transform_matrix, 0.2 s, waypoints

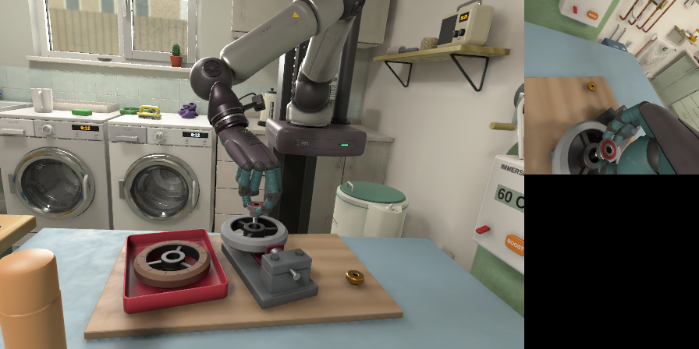R 535 -228 116, 0 0 -100, 77 64 0, 23, tips 15 28 124, 24 67 125, 6 66 125, -10 43 56, -22 42 51. Camera 1079 -318 330, -95 17 -28, 16 99 7
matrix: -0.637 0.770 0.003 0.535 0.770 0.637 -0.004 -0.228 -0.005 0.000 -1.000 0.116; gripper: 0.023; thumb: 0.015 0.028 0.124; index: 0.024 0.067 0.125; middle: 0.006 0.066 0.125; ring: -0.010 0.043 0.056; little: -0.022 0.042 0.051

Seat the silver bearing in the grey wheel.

matrix: -0.638 0.770 0.003 0.535 0.770 0.638 -0.004 -0.228 -0.004 0.000 -1.000 0.110; gripper: 0.008; thumb: 0.016 0.047 0.118; index: 0.022 0.058 0.123; middle: 0.006 0.056 0.121
